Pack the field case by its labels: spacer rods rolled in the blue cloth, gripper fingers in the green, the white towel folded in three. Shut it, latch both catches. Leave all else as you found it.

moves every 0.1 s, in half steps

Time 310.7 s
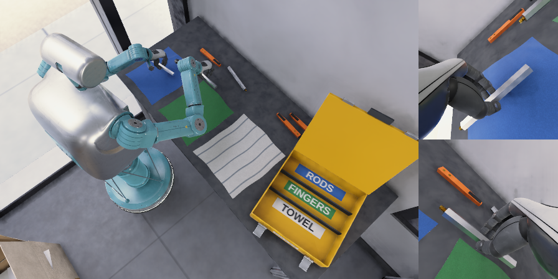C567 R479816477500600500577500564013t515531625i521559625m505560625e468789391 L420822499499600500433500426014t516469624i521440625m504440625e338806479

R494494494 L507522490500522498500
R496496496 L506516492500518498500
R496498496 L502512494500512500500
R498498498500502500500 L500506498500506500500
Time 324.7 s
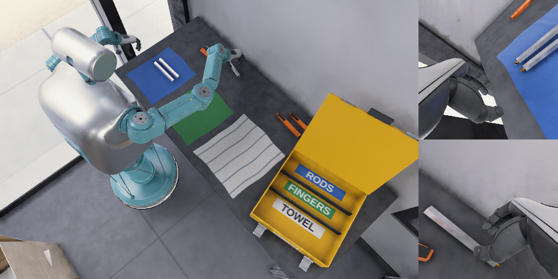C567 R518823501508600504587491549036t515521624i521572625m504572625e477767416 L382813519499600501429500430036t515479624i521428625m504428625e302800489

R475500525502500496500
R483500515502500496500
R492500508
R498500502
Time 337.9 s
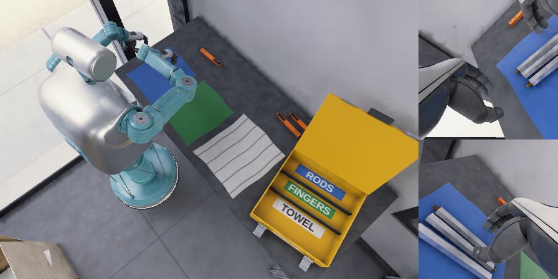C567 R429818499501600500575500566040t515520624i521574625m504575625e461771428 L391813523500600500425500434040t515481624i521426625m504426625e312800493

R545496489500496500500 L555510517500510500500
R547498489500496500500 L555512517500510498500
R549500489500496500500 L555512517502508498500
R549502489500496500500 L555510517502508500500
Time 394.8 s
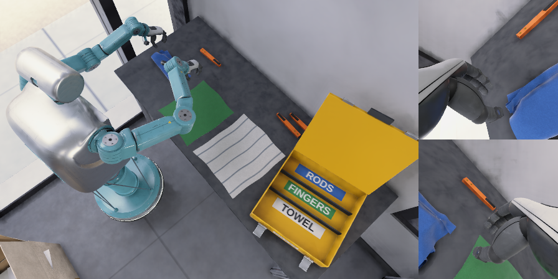C567 R463813477501600501571499570040t515520624i521574625m504574625e460764386 L416814533500600501427501431039t515480624i521426626m504426626e336783482

R511492485e513488487 L492494502
R506496492 L496496502500498500500
hold
L500500500
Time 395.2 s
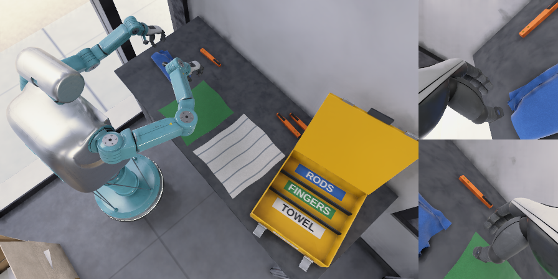C567 R465812474501600501571499571040t515520624i521574625m504574625e462763384 L414813533500600501429500429039t515480624i521426626m504426626e335783482

hold
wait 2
B501497499
B504490498
B509479495
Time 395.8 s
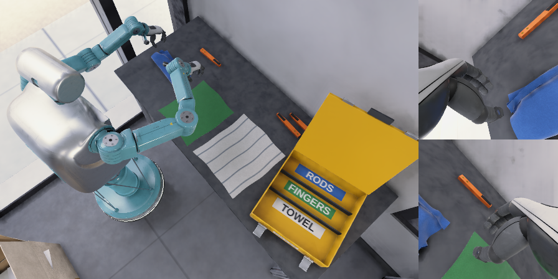C567 R467812473501600500571499570040t515520624i521574625m504574625e463763383 L416813532500600501429500430039t515480624i521426626m504426626e338783482

B514468493
R504502498 B518459491
B521452489
B523446487
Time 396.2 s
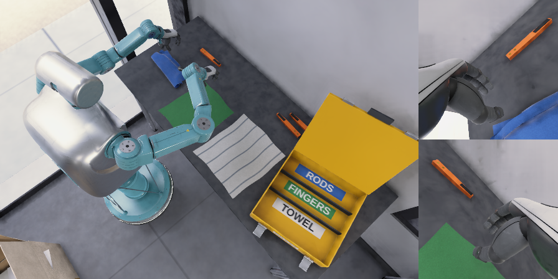C567 R484812466501600500573499569040t515520624i521574625m504574625e482763374 L436813526500600501427500431039t515480624i521426626m504426626e359783477

B524443487
B524443487
B523444487
B522447488
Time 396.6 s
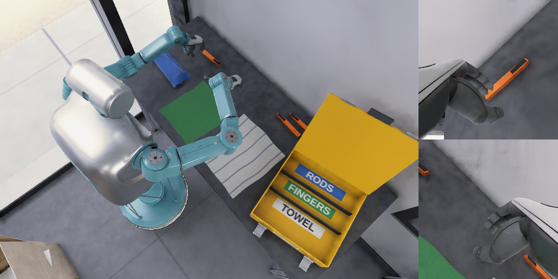C567 R518812449501600500576499565040t515520624i521574625m504574625e508763360 L472813512500600501424500435039t515480624i521426626m504426626e390783467

B520453489
B517461491
B513470493
B509480495
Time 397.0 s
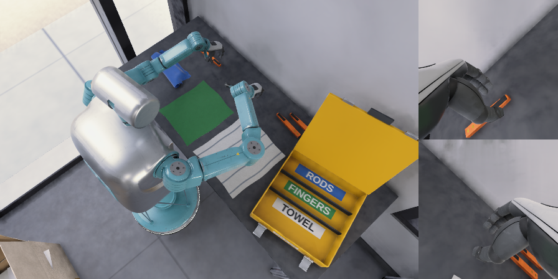C567 R540812438500600501578499563040t515520624i521574625m504574625e527763349 L496813502500600501422500437039t515480624i521426626m504426626e411783460

B504491498
hold
hold
hold
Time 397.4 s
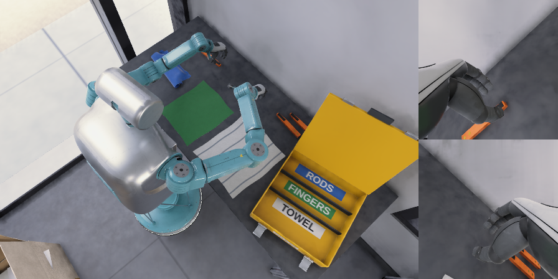C567 R541812437501600500578499563040t515520624i521574625m504574625e529763348 L498813501500600501422500437039t515480624i521426626m504426626e414783459

hold
hold
hold
R510502493t500502500i500498500m500498500 L496500504t500499500i500501500m500501500
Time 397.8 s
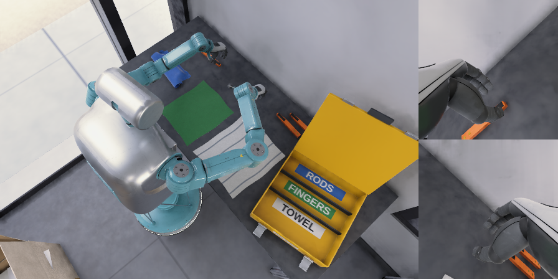C567 R542812437501600500578499563040t515520624i521574625m504574625e529763348 L498813501500600501422500437039t515480624i521426626m504426626e414783459

R525504483t500505500m500499500 L493502510500498500500
R540504474498502500500t500501500i500499500m500498500 L489504517
R550506469t500503500i500498500 L485506521500498500500
R554506467t500499500i500499500 L485506523500498498500
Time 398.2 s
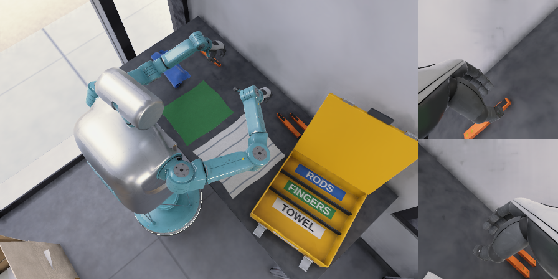C567 R548813433501600500578500562036t515522624i521573625m504573625e531763343 L496814504500600501423500436038t515480624i521427626m504427626e413783460

R554506465498502498500 L485506521500496498500
R554508465 L483504521
R554508465 L483504523502498500500
R554506465498502500500e508492474 L485506523502498500500
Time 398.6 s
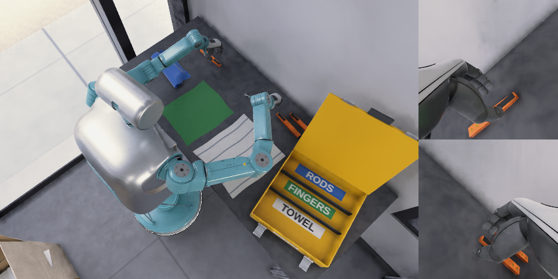C567 R561814425501600499579500562035t515522624i521572625m504572625e533763337 L492815509501600501424501435037t515479624i521427626m504427626e410783462

R554506465e507490478 L485506521500496498500
R552506467 L485506523
R552510467498500498500 L483510523500498500500
R550518467 L485516521500498500500
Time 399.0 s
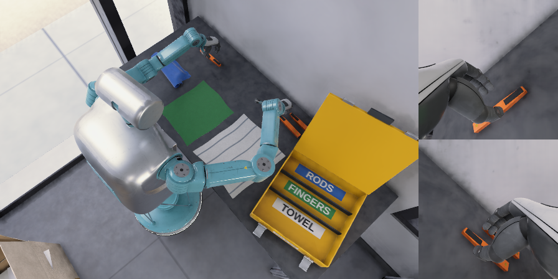C567 R573816417502600497579500561035t515522624i521572625m504572625e534762333 L489817514501600501426502433037t515479624i521427626m504427626e408783463

R546524469 L485522521
R540528472500502500500 L485526521
R531528478 L487528519
R523524483 L491524514
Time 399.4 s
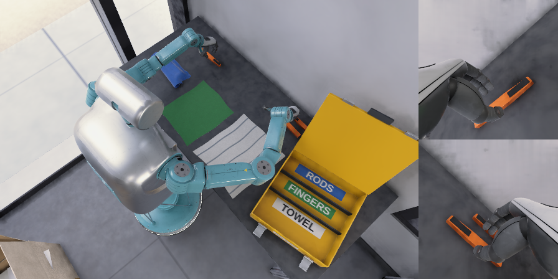C567 R581822411502600497580501560035t515522624i521572625m504572625e534764330 L486822519501600501426502433037t515479624i521427626m504427626e407783463

R517518489 L494516508
R508510492 L498508504
hold
hold
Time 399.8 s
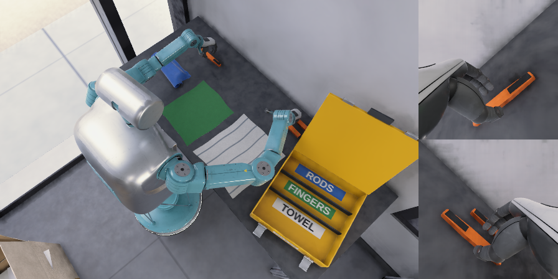C567 R584824409502600497580500560035t515522624i521572625m504572625e533765330 L485824520501600501426502433037t515479624i521427626m504427626e407784463

L500498500
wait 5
R500508502 L498508500
R500516502 L498518500502498500500
R500522502 L500522502
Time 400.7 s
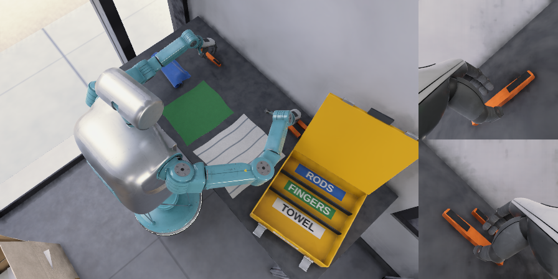C567 R583826409502600497580500560035t515522624i521572625m504572625e533766330 L485826520501600502426502432037t515479624i521427626m504427626e406784463

R502520502500500498500 L502520500
R500512502 L500512500
hold
L500500500
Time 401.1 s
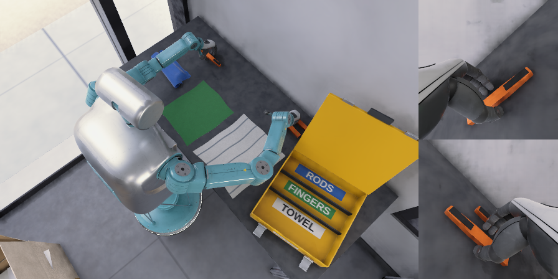C567 R584829410503600497580500560035t515522624i521572625m504572625e533767331 L485829520501600502427502432037t515479624i521427626m504427626e407785462

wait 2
R502502500 L500502500
R502504498 L500504500
R500504500500500502500 L500506500
R500504500 L502504500
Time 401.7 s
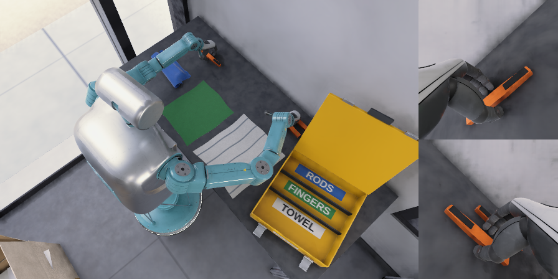C567 R584829410502600497580500560035t515522624i521572625m504572625e532767331 L485829520501600502427502432037t515479624i521427626m504427626e407785462

R500504500 L502504498498502500500
R500504498 L500504498
hold
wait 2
Rt500504500i500496500m500495500 Lt500496500i500506500m500506500
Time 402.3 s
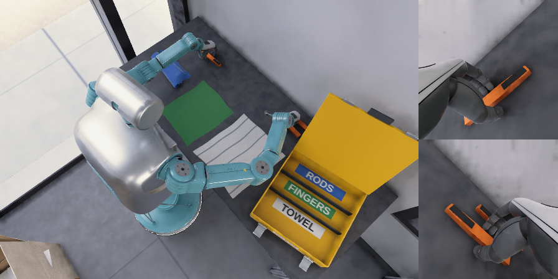C567 R584830409502600497580500560035t515522624i521572625m504572625e532767331 L485830520501600501426502433037t515479624i521427626m504427626e407785462

hold
Rt500504500i500496500m500495500 Lt500496500i500506500m500506500
Rt500504500i500496500m500495500 Lt500496500i500506500m500506500
Ri500496500m500495500 Lt500496500i500506500m500506500
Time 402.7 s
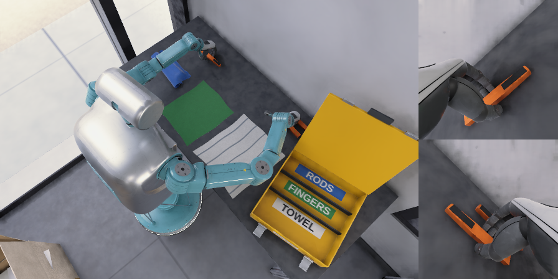C567 R584830409502600497580500560026t516526624i521567625m504566625e532767331 L485830520501600501426502433026t516475624i521434626m504434626e407785462

Rt500503500i500496500m500495500 Lt500496500i500506500m500506500
Rt500504500i500496500m500495500 Lt499496500i500506500m500506500
Ri500496500m500499500 Lt499500500i500507500m500506500
Rt499499500i500496500m500501500 Lt500494499i500504499m500502499
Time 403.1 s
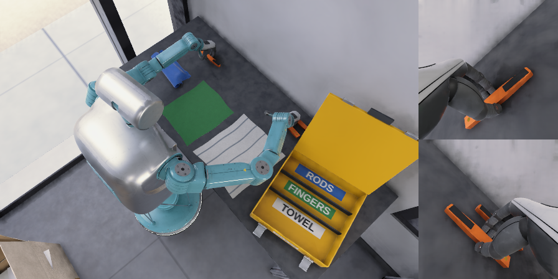C567 R584830409502600497580500560020t516528624i521563625m504562626e532767331 L485830520501600501426502433019t515474625i521439626m504439626e407785462

Rt500505499i500498499m500498499 Lt501487497i500506497m501503498
Rt501512497i500494498m500495498 Lt502481495i500508496m501503497
Rt501517495i500492497m500494498
Lt501482495i499511496m500507497
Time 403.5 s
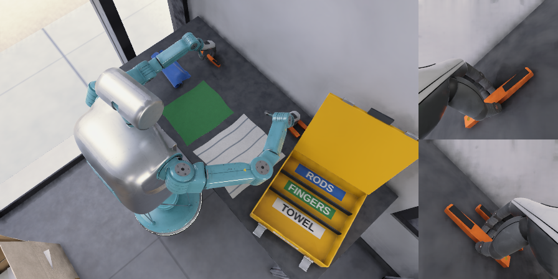C567 R584830409502600497580500560018t516529624i521562625m504562625e532767331 L485830520501600501426502433017t516472624i521440625m504440625e407785462

Ri499491497m500494498 Lt501483495
Rm500493498
hold
hold
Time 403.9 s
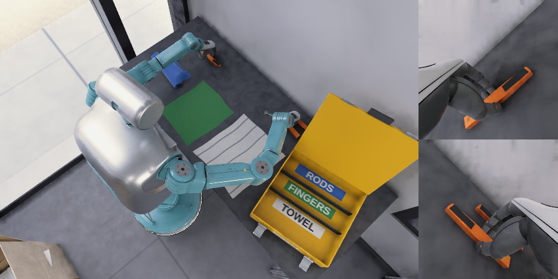C567 R584830409502600497580500560017t516530624i520562625m504562625e532767331 L485830520501600501426502433017t516472624i521440625m504440625e407785462

hold
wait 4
R500496500 L502496502
R500490500 L502490502
R500482500 L500482500
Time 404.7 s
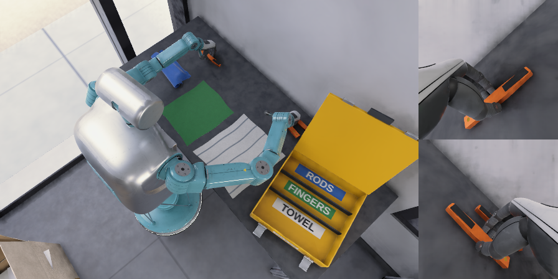C567 R584829409502600497580500560017t516530624i520562625m504561626e532767331 L485829520501600501426502433017t516472624i521440625m504440625e407785462

R500478500 L498476500
R500476502e506482498 L500474500
R500476502 L500476500
R500478500 L500478500
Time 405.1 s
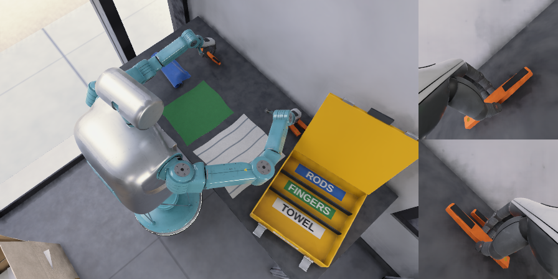C567 R584825410502600497580500560017t516530624i520562625m504561626e534764330 L485825520501600501426502433017t516472624i521440625m504440625e407784463

R500480498 L500480500
R500486500 L500486500
R500490500 L500490502
hold
